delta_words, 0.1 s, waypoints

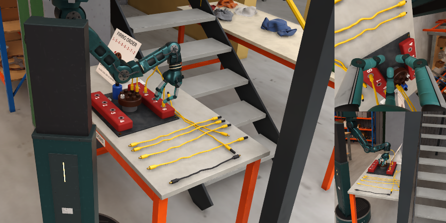R 24 917 1728, -43 89 -11, -87 -38 33, 30, tips 0 -23 152, 20 12 153, -20 11 153. Base. Camera 1952, 3 50 87, 100 -6 0

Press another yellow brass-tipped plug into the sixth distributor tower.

R left 23 down 26 near 43 tipnear 5 cw 1 tipleft 1 close 1t500501500i499499499m500499500 B500500500
